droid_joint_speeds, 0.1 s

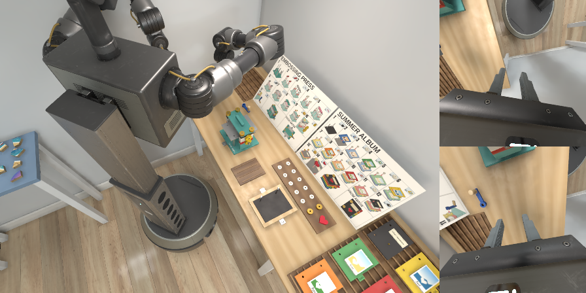R joints 88 22 -108 102 -72 -5 122, 490 -160 156, 0 0 -100, -74 67 0, 39. L joints 115 1 -113 134 -56 4 -115, 330 60 277, 0 0 -100, -44 90 0, 32. Torso joints 852. Base. Camera -341 -548 1027, 48 26 -84, 42 -91 -4

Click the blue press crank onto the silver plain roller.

[0.20, -0.26, -0.65, -0.69, 0.31, 0.46, -0.65, 0.64, -0.09, -0.02, -0.06, -0.02, 0.00, -0.10, -0.03, 0.71, 0.035, 0.000, 0.000, 0.00]
